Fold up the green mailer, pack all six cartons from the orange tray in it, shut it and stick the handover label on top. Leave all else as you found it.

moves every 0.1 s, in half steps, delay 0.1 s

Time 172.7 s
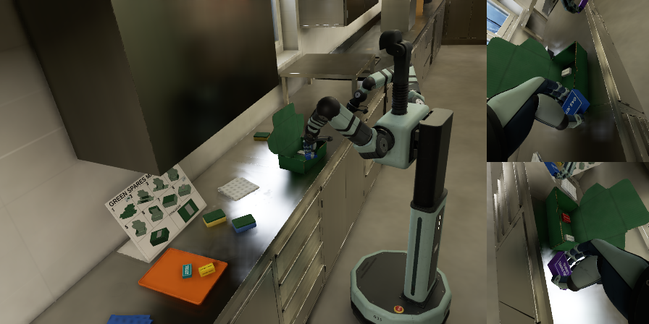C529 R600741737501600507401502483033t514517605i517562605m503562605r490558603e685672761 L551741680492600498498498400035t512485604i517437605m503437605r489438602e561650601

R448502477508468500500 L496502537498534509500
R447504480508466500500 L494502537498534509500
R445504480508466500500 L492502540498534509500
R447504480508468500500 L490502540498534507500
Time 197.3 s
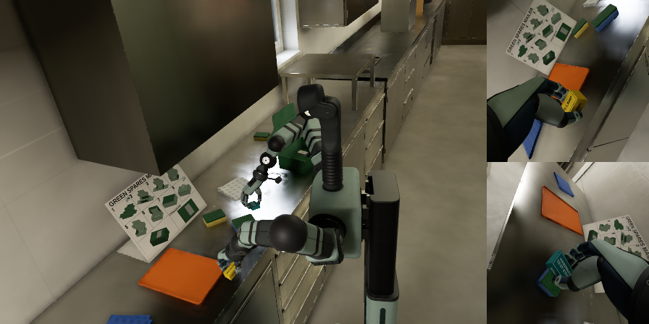C529 R479740585500600500408500461031t512517604i517561605m503561605r489560602e545678641 L460740494500600500568500427024t513479604i517442605m504443606r489444602e509652425

B491451478
B490448476
B489444473
B488439472
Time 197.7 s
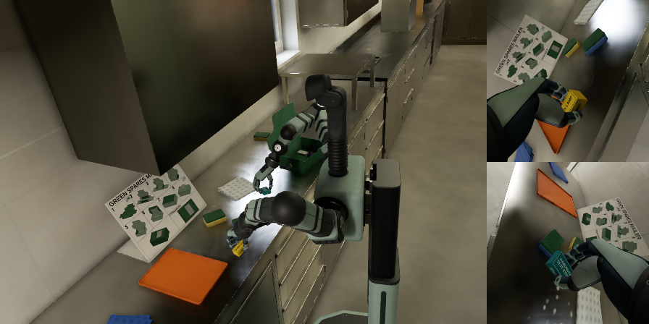C529 R493740611500600500406500467031t512517604i517561605m503561605r489560602e562678662 L468740522500600500563500422024t513479604i517442605m504443606r489444602e511652448

B487437471
B487436470
B487434469
Rt501512498 B487433469
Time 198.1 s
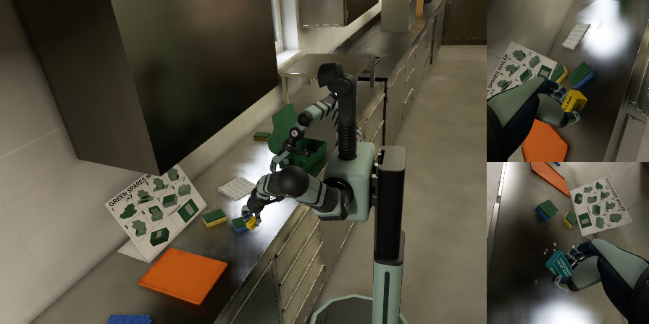C529 R514740644500600500403500476031t512517604i517561605m503561605r489560602e587678687 L480740557500600500555500417024t513479604i517442605m504443606r489444602e517652479

B486432468
B486432468
B487433469
B487434469
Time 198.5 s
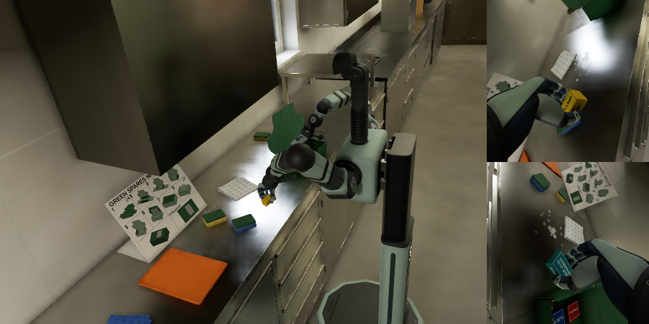C529 R539740676500600500401500486031t513517604i517561605m503561605r489560602e616678712 L497740594500600500547500412024t513479604i517442605m504443606r489444602e526652512

B487435470
B488438471
B489441472
B489443473
